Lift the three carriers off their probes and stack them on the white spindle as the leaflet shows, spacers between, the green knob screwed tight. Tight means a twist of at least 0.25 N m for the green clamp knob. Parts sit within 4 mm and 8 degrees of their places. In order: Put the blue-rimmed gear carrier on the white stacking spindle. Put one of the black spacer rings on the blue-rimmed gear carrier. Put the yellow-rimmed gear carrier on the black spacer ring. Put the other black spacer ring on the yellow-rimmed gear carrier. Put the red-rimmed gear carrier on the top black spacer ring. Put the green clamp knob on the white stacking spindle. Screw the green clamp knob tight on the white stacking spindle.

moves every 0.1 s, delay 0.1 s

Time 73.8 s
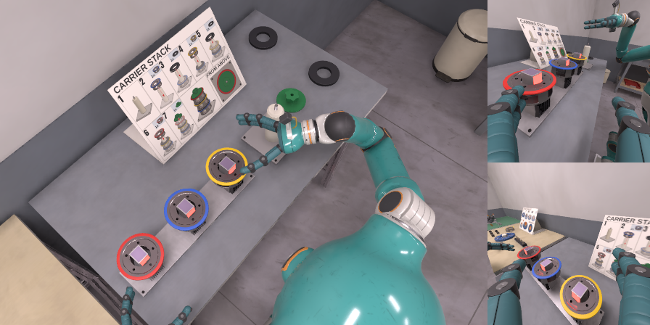C563 R501712371403525494495503600126t500425646i512574647m488574647e599755396 L449746281529525592596491472126t500575645i512426647m488426647e480778193

hold
B500499500
B499497501
B498494503
B496491505
B495488506
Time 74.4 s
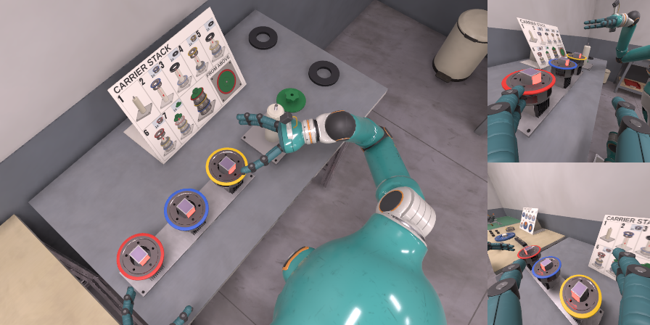C563 R501712371403525494495503600126t500425646i512574647m488574647e600755397 L450746281529525592596491473126t500575645i512426647m488426647e481778193

B494485507
B494482508
B493479509
B492477510
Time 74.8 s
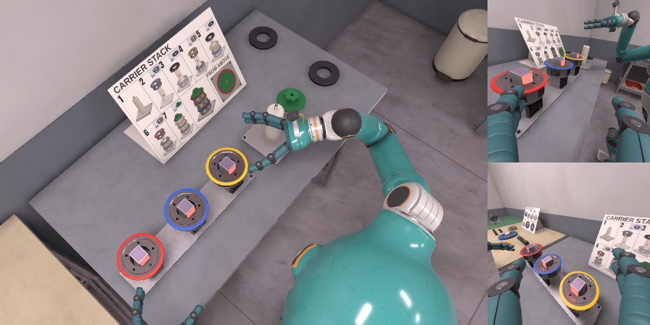C563 R506712373404525492492503600126t500425646i512574647m488574647e605755402 L457746281526525593596491475126t500575645i512426647m488426647e492778195

B491475512
B490473513
B489470514
B488468514
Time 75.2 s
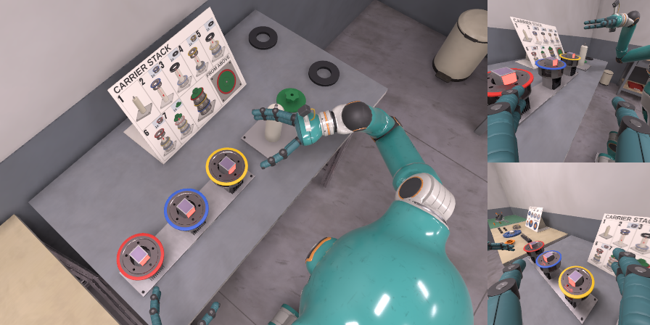C563 R514712375404525488488503599126t500425646i512574647m488574647e612755409 L468746282523525594597491479126t500575645i512426647m488426647e507778197

B488467515
B488466516
B487464517
B487463517
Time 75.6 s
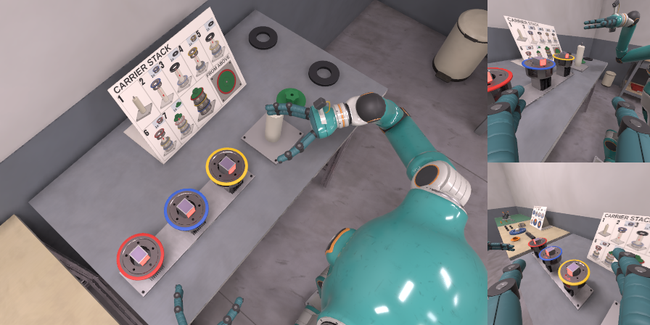C563 R524712379405525483484503599126t500425646i512574647m488574647e620755417 L482746284518525595598491483126t500575645i512426647m488426647e526778201

B487462518
B486461518
B486461518
B486461518
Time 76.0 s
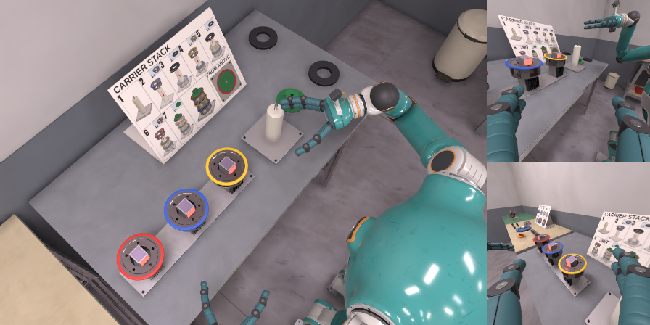C563 R533712384406525479479503598126t500425646i512574647m488574647e626755425 L496746287514525596599491488126t500575645i512426647m488426647e542778205

B486461518
B486462518
B487463517
B487463517
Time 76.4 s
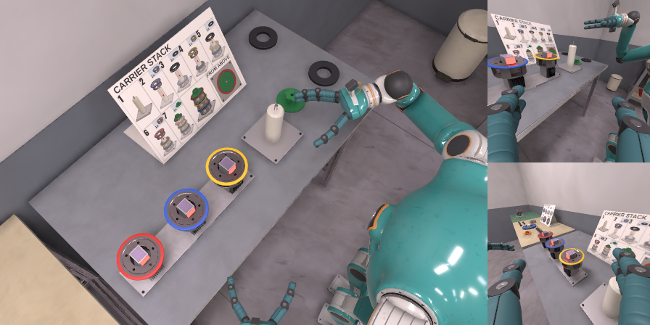C563 R545712390407525473473503596126t500425646i512574647m488574647e636755439 L515746291508525596599491494126t500575645i512426647m488426647e567778214

B487464517
B488465516
B488467515
B489469514
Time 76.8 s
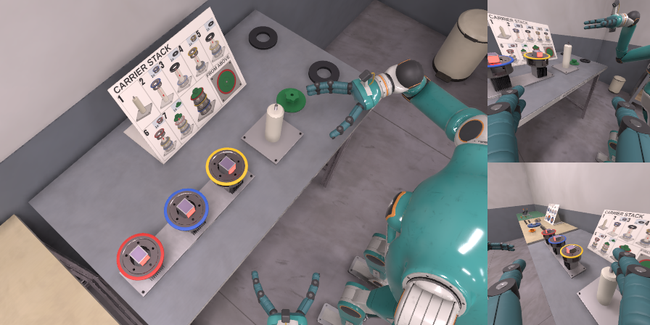C563 R554712397408525468468503595126t500425646i512574647m488574647e643755449 L529746296503525597600491500126t500575645i512426647m488426647e585778221

B489471514
B490472513
B491475512
B492477510
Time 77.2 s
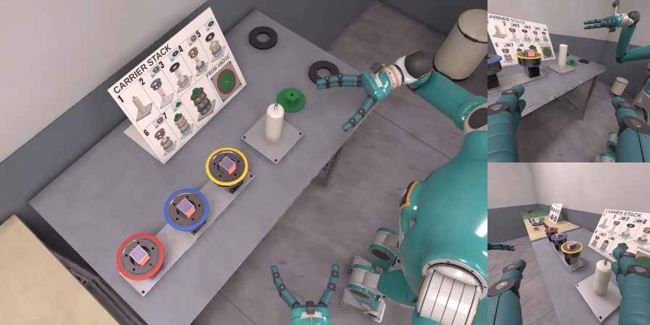C563 R562712402410525465464503593126t500425646i512574647m488574647e648755458 L541746300499525597600491504126t500575645i512426647m488426647e599778227

B492480509
B493482508
B495485507
B496488506
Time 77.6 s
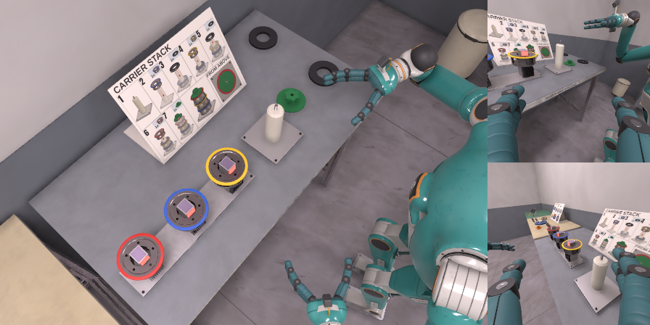C563 R567712405411525462462503592126t500425646i512574647m488574647e651755463 L548746303496525597599492506126t500575645i512426647m488426647e608778231

B497491504
B498494503
hold
hold
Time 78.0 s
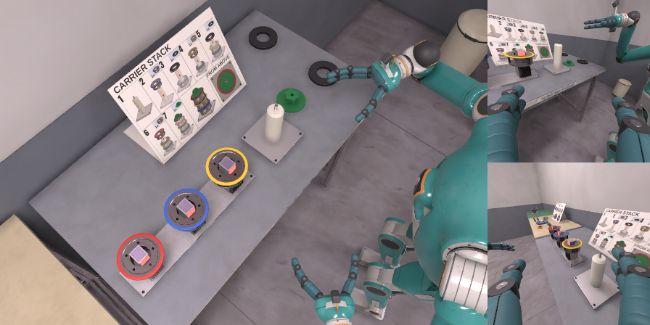C563 R568712407411525461460503592126t500425646i512574647m488574647e652755465 L551746304495525597599491508126t500575645i512426647m488426647e611778233

hold
hold
hold
hold
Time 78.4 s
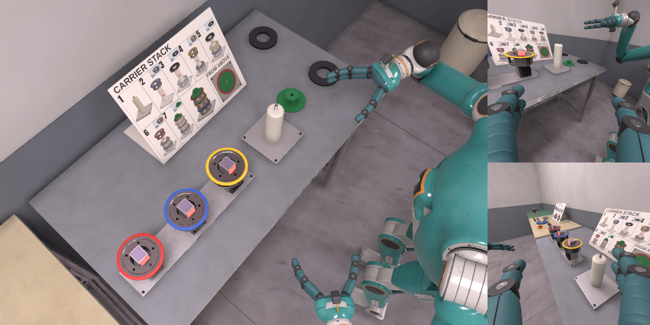C563 R568712407411525461460503592126t500425646i512574647m488574647e652755465 L551746304495525597599491508126t500575645i512426647m488426647e611778233

hold
L500498501501500498500
L500496502502500496500
L500494503503499494500
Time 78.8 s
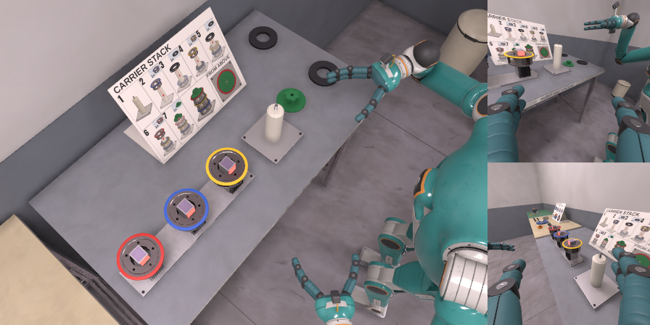C563 R568712407411525461460503592126t500425646i512574647m488574647e652755465 L551746304495524597599489507126t500575645i512426647m488426647e611778233

L500493504504499492500
L500491505505500490500
L499489506506500487500
L499487506507500485500e496496496
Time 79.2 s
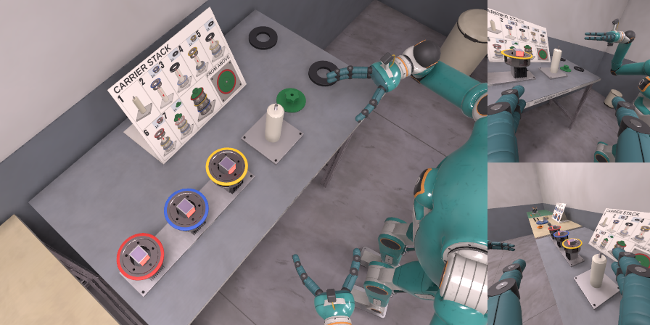C563 R568712407411525461460503592126t500425646i512574647m488574647e652755465 L551741307498518598596472507126t500575645i512426647m488426647e609777233

L500485507508500483500
L500484507508500481500
L499483507508500479500
L498482507509501476500
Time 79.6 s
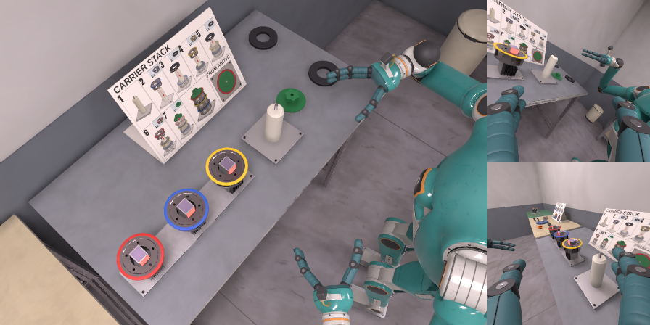C563 R568712407411525461460503592126t500425646i512574647m488574647e652755465 L551735310501507600586449503126t500575645i512426647m488426647e607775232

L498480507510502474500
L497479506510503472500
L496478506510504470500
L495477506510505468500
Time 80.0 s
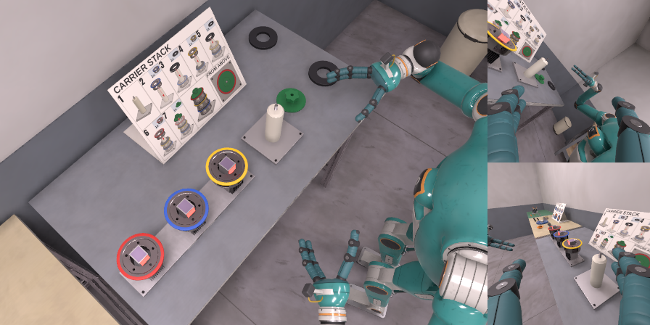C563 R568712407411525461460503592126t500425646i512574647m488574647e652755465 L550726313504492600558419491126t500575645i512426647m488426647e604774230

L494477505509506466500
L492478504509507464500
L490478504510508462500e491494498
L488479504510509461500e491495500
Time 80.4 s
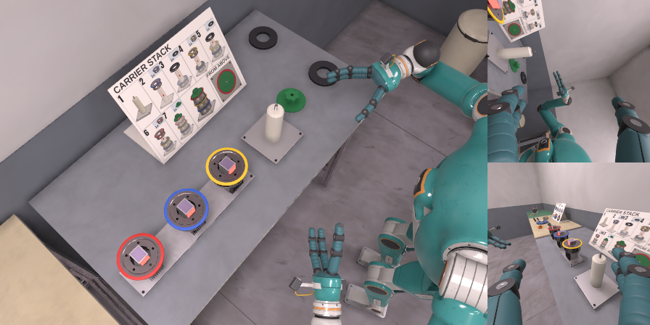C563 R568712407411525461460503592126t500425646i512574647m488574647e652755465 L546714315505473596499404473126t500575645i512426647m488426647e599769228

L487480503510511459500e491494498
L485481502510512458500e491492497
L482483502509513457500e491492497
L480484502509513456500e491491497
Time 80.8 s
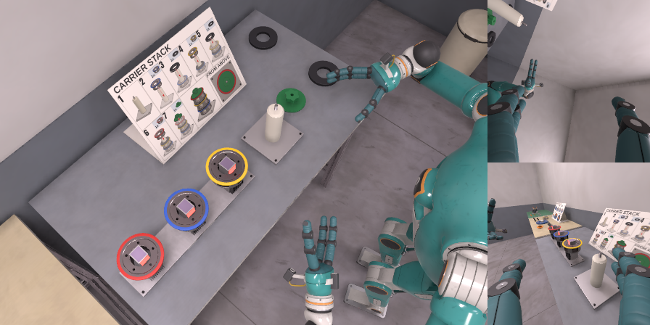C563 R568712407411525461460503592126t500425646i512574647m488574647e652755465 L540706316500459591444424466126t500575645i512426647m488426647e595766227

L478488503510514455500e491491497
L476490503511515455500e491491497
L475493502511515455500e491491497
L474497502511515454500e492491497
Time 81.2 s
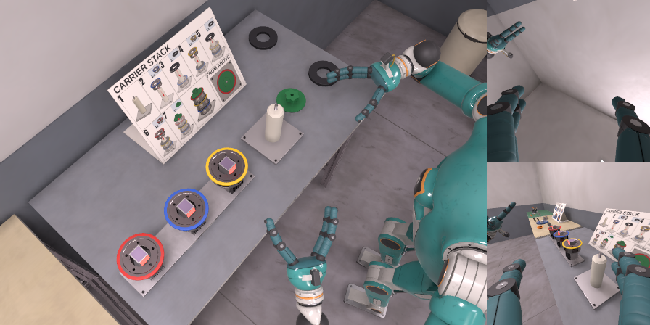C563 R568712407411525461460503592126t500425646i512574647m488574647e652755465 L530700317488450586404484477126t500575645i512426647m488426647e591762226

L473499503511515454500e492490498
L473501504512514455500e492489498
L472506504512513456500e492490498
L472510503513513456500e492490498
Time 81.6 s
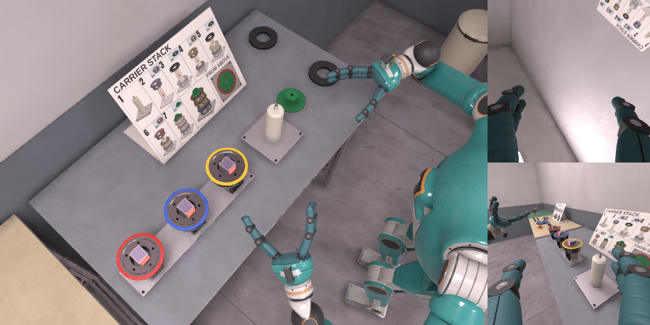C563 R568712407411525461460503592126t500425646i512574647m488574647e652754465 L517701319470450581415553502126t500575645i512426647m488426647e587757225

L473512503514512456500e493489497
L475514503513511457500e493490498
L476516503513509459500e493490498
L477518503514508460500
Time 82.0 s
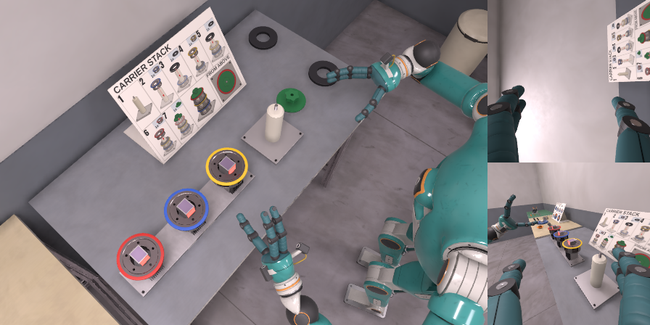C563 R568712407411525461460503592126t500425646i512574647m488574647e652755465 L505706320454459579468590528126t500575645i512426647m488426647e583753224

L479520502514507461500
L481522502514505463500
L483523501513503464500
L485522501513502466500
